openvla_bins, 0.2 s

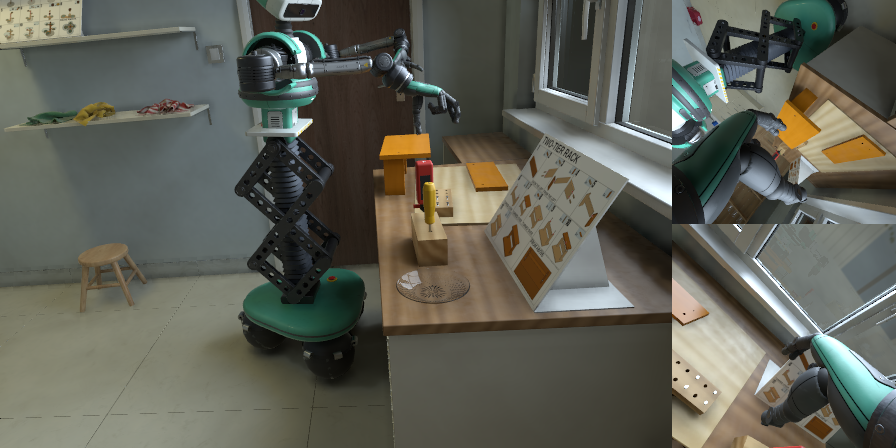R 277 -275 1372, 30 92 24, 95 -29 -9, 87, tips 15 -4 124, 23 98 126, 6 98 125, -10 40 66, -21 39 59. L 312 -608 2065, 54 64 -55, 76 -65 -1, 88, tips 15 5 124, 24 -98 125, 6 -98 125, -10 -40 66, -21 -39 60. Base. Camera 1291, -9 -93 -36

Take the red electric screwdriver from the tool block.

108 136 136 142 126 153 232 128 128 128 128 128 128 128 128 128 128 128 128 128 128 128 128 128 128 128 128 128 234 128 128 128 128 128 128 128 128 128 128 128 128 128 128 128 128 128 128
